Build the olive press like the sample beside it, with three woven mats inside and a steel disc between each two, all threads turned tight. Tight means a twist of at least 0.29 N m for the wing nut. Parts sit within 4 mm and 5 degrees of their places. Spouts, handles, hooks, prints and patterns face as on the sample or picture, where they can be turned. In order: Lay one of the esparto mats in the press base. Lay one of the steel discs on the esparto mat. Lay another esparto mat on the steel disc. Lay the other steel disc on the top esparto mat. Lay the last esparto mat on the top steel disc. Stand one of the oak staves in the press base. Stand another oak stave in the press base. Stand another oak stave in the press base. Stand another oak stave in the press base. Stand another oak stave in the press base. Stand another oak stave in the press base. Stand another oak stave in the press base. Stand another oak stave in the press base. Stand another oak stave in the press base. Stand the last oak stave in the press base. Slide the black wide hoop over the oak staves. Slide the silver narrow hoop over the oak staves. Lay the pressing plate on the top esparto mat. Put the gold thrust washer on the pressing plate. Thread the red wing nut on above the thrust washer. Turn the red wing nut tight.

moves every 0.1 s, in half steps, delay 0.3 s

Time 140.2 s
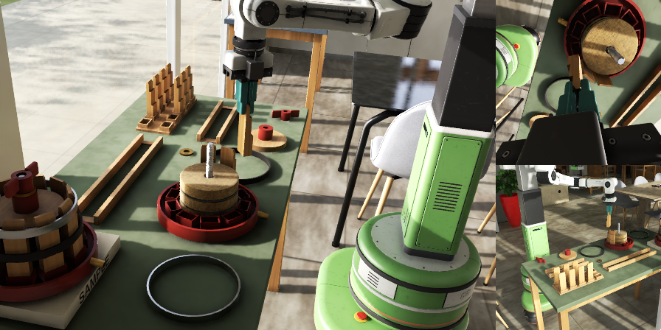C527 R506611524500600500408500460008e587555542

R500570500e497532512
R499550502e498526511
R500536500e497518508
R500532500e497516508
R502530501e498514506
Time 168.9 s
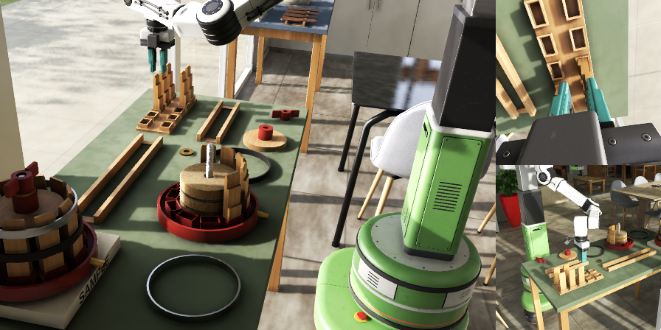C527 R437633663501600500402501519024e486575596

hold
hold
hold
R500510500
R498522499
R500532500
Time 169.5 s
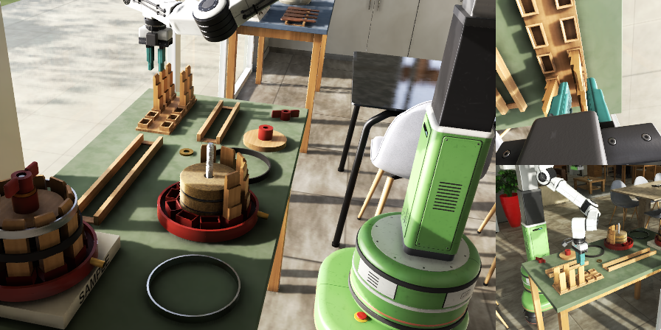C527 R436634665500600500402500518024e485575598

R500536500
R500534500
R500526500
R500514500
hold
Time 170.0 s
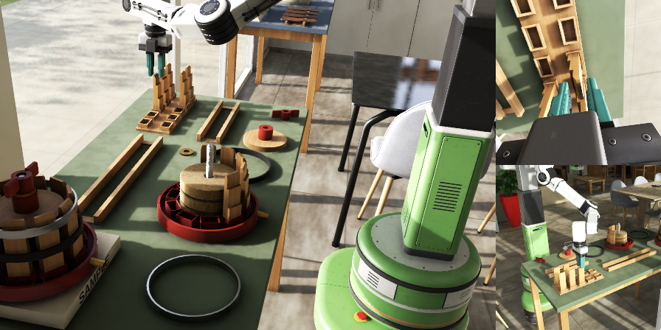C527 R436641665500600500402500518024e487578600

hold
R502498501500500500476
hold
hold
hold
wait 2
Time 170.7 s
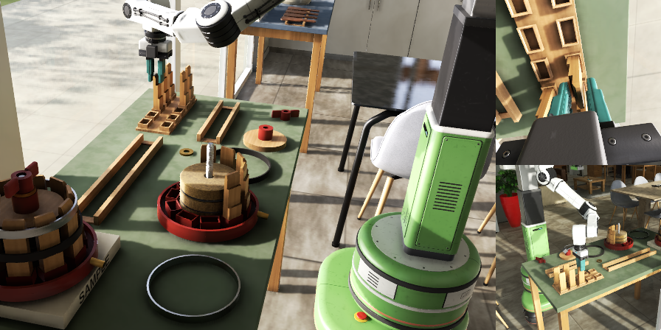C527 R436643665500600500402500518024e487579600

hold
hold
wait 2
R500486500
R499468497
R499450490e491478485
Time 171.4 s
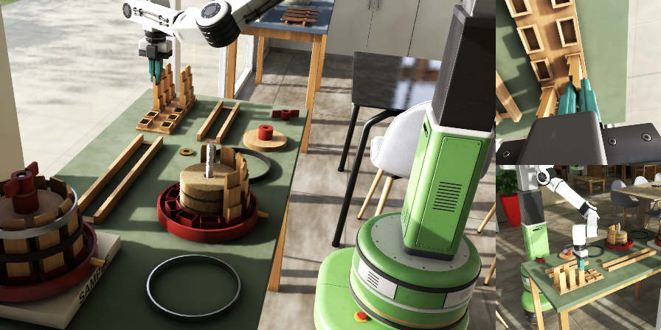C527 R436643665500600500402500518008e487579600

R504442476e494476472
R506444440500504500500e509480446
R512454405501508498500e527486422
R513464379501512498500e542486408
R515472371498518499500e550486406
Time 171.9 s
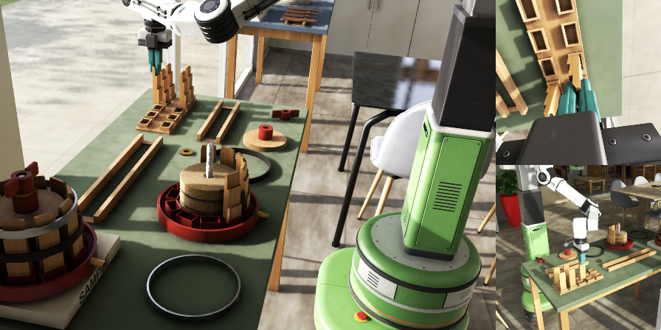C527 R436632659499600500402499519008e487574593

R515476368498522499500e555484409
R515476368498526499500e557480413
R515476368500528500500e560476420
R515476368500530500500e561472425
R516478367498530499500e561470433
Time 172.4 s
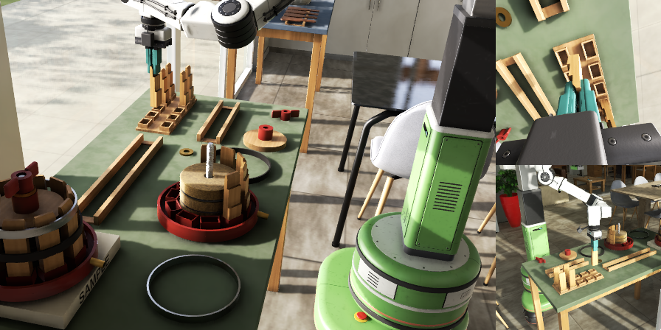C527 R440624626500600500407500536008e500570569

R515478368498528499500e560468439
R515476368500528500500e560468446
R515476368500530500500e559468450
R519476369500530500500e557468456
R522478368498530499500e554468461
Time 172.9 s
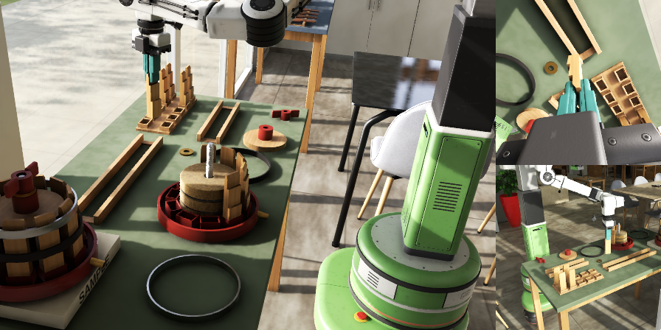C527 R444618592500600500419500559008e517563552

R524478370498528499500e554468466
R527480372500528500500e551470469
R533478371500530500500e552470472
R539480372500530500500e549472477
R544482376500530500500e549474480
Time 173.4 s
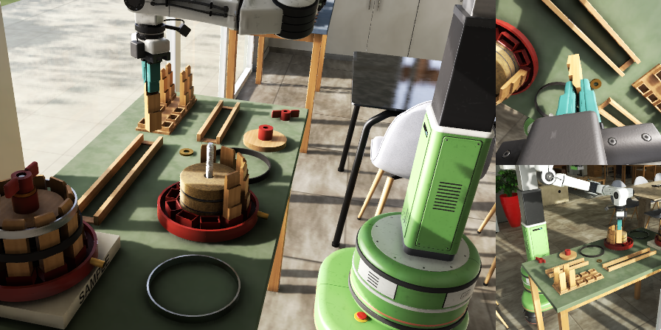C527 R450612557500600500437500578008e531555542

R550482377497530501500e547478483
R558484380497530501500e549478484
R567486384500530500500e549480487
R577488390500530500500e555482489
R585490400500528500500e559484491
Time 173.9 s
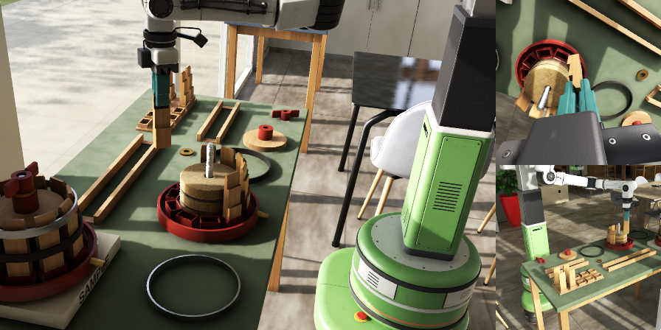C527 R462608525500600500460500592008e544548537

R589494415498526499500e559488494
R586498432498524499500e557494497
R567500456500518500500e546498499
R544502476500512500500e532498499
R520500492
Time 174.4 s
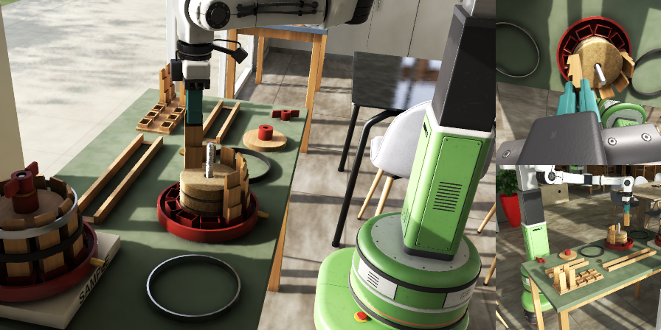C527 R484606500500600500484500599008e559545535

hold
R500498500
R500500500
hold
hold
hold
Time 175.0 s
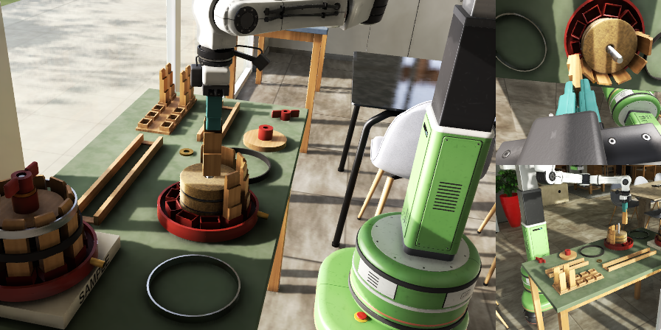C527 R490606497500600500489500599008e563545535

hold
R502500501
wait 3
R499512502
R499530502500502500500
R499558502
R500578500
R500590500
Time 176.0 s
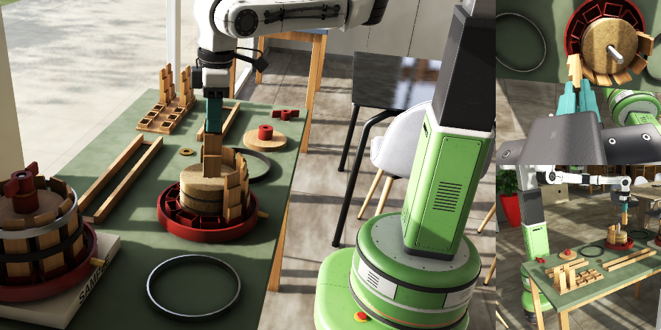C527 R490609497500600500490500599008e563546535

R500588500e487540513
R500570500e489526509
R500550500
R500538500
R500534500
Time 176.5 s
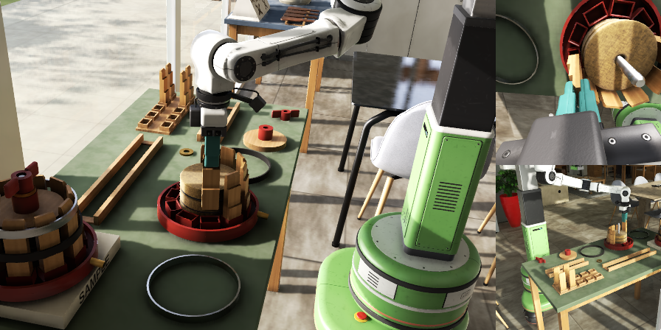C527 R490630497500600500490500599008e560556538

R500530500
R499526502
R500516500
hold
R500500500
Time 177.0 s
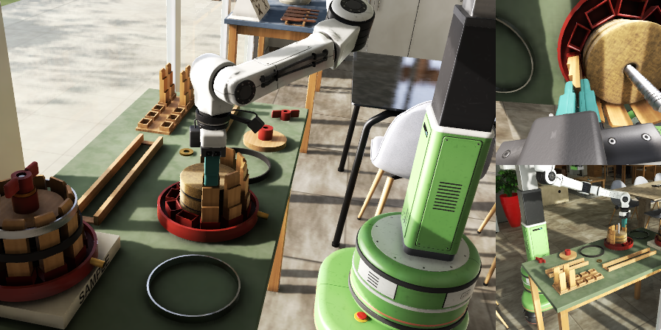C527 R490640497501600500490500599008e558561540

hold
hold
R500500500500500500512
hold
hold
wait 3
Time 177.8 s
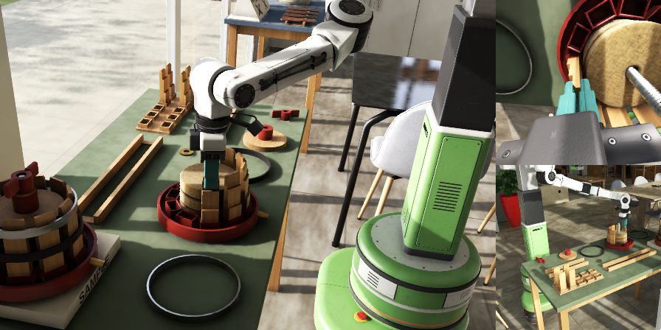C527 R490640497501600500490500599012e557561540

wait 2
R500486500
R500468500
R501446503
R500432512500498500504
R494422539502496501500e529464488
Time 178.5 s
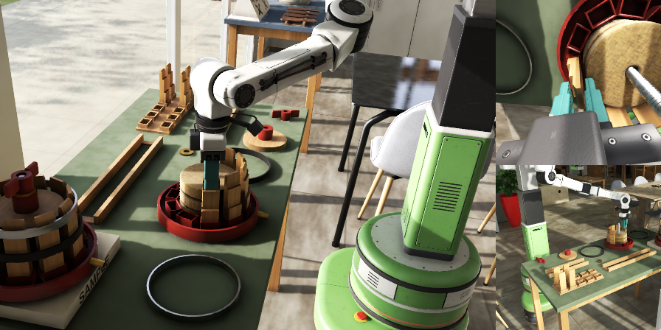C527 R490638497501600500490500599020e558560540

R486420568502494501500
R482436596500490500500
R479456615500484500500
R476474623500478500500
R477488626503476499500e495514504
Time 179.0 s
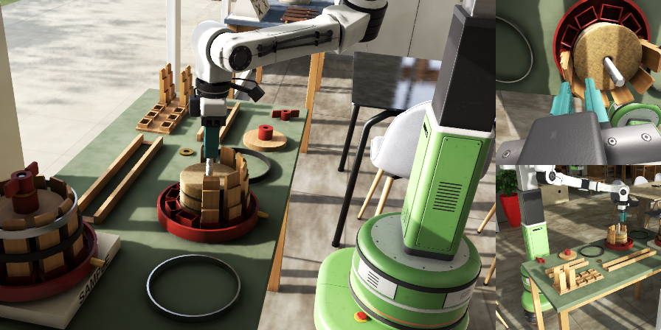C527 R488620507500600500487500599024e565553537

R476500628503474499500e484520506
R477506629501472498500e476526508
R476508628500472500500e466532511
R476510628502474501500e460536514
R477512626502474501500e453538517
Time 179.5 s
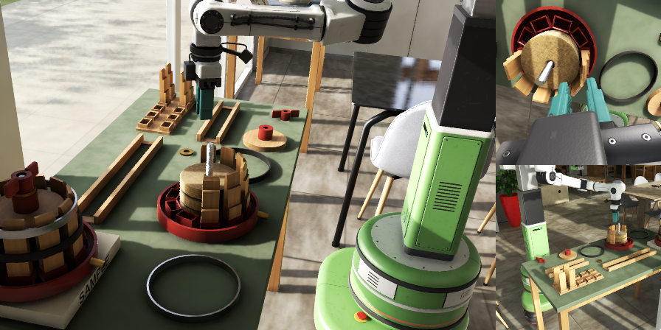C527 R482616539500600500466500594024e564557539

R477514626501472498500e445540519
R477514626501472498500e437542523
R477514626500472500500e432544530
R478516624502472501500e425530530
R476516623502472501500e417514527
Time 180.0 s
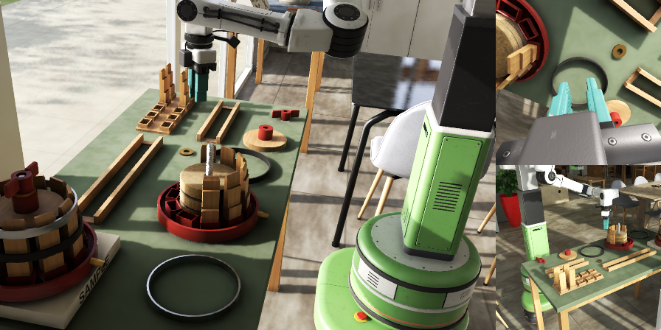C527 R476619572500600500444501583024e551567543

R476516623500472500500e414520536
R477516626500472500500e406518544
R477516626502472501500e406512548
R478518624502474501500e410520560
R478518624500474500500e417532575
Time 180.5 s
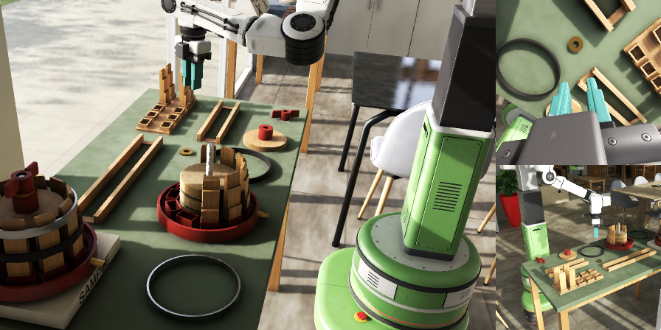C527 R469623605500600499426501567024e529574552

R478518624500472500500e424536586
R478518624502472501500e429532592
R475518625502472501500e434528596
R476518623500472500500e438524601
R477518622500474500500e444518602
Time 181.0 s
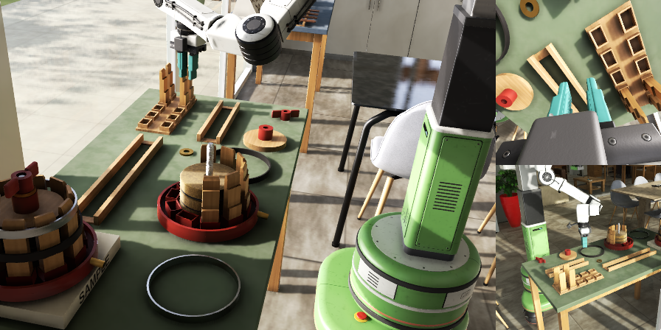C527 R463628638501600500411501547024e507580572

R480518614501476503500e454512595
R480516599501478503500e464506584
R484510571502484501500e475502563
R489506543502490501500e485500538
R494502520
